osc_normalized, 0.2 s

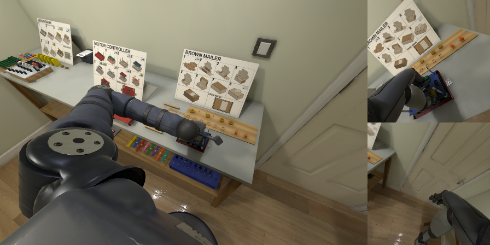R 357 -452 331, 0 0 -100, 100 0 0, 96, tips 15 -12 123, 21 106 124, 4 106 125, -13 107 122, -28 104 102. L 437 216 61, 1 0 -100, -97 -25 -1, 4, tips 15 -32 124, 16 -58 126, 6 -45 63, -10 -42 56, -22 -42 51. Base. Head 38 50. Camera 110 47 622, 50 40 -77, 62 -78 0

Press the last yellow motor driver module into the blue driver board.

[0.000, 0.000, 0.000, 0.000, 0.000, 0.000, -1.00, 0.000, 0.000, 0.000, 0.000, 0.000, 0.000, 0.000, 0.000, 0.000, 0.000, 0.000, 0.000, 0.000, 0.000, 0.000, 0.000, 0.000, 0.000, 0.000, 0.000, 0.000, 0.87, -0.006, 0.018, 0.003, 0.000, -0.027, 0.001, 0.000, 0.000, 0.000, 0.000, 0.000, 0.000, 0.000, 0.000, 0.000, 0.000, 0.000, 0.000, 0.000, 0.000]
